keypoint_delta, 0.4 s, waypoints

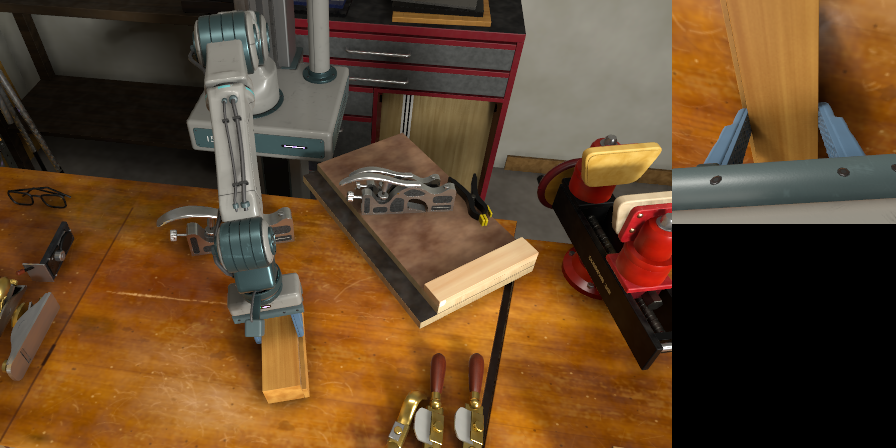R -101 822 539, 13 99 1, -99 13 -11, 60. Camera 876, 0 72 69, 100 1 0

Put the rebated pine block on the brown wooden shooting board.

R454501496553463506584499511
